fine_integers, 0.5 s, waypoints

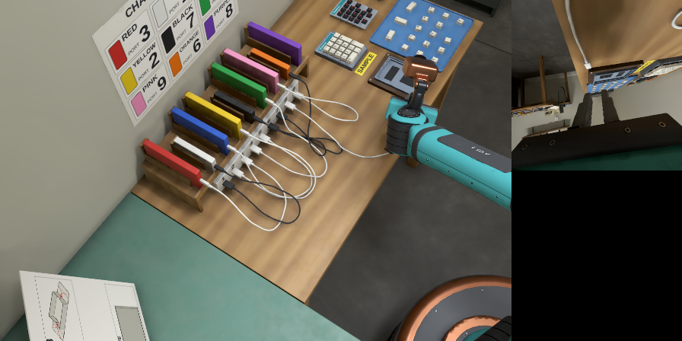R 518 -387 80, 15 -81 -56, 99 17 2, 18. Camera 380 472 1199, 30 -39 -87, -86 -51 -6
51753,-38747,8040,14755,17298,-7592,1793

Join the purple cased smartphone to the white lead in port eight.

51401,-40204,1530,14980,17413,-7840,1793
